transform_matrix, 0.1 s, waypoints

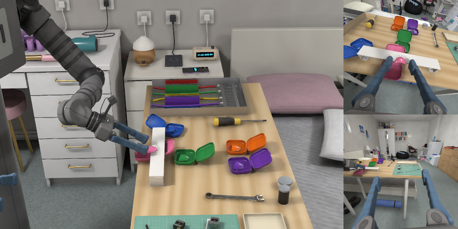R 439 -402 947, 90 42 -7, 43 -89 17, 124. L 589 72 846, 78 36 -51, 41 -91 0, 50. Camera 1228 -1167 1695, -35 81 -47, 92 38 -3
right matrix: -0.009 0.430 0.903 0.439 0.182 -0.887 0.424 -0.402 0.983 0.168 -0.070 0.947; gripper: 0.124
left matrix: 0.463 0.414 0.784 0.589 0.211 -0.910 0.356 0.072 0.861 0.001 -0.509 0.846; gripper: 0.050

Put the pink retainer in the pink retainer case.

right matrix: -0.009 0.430 0.903 0.439 0.182 -0.887 0.424 -0.402 0.983 0.168 -0.071 0.947
left matrix: 0.461 0.414 0.785 0.595 0.211 -0.910 0.357 0.074 0.862 0.001 -0.507 0.833
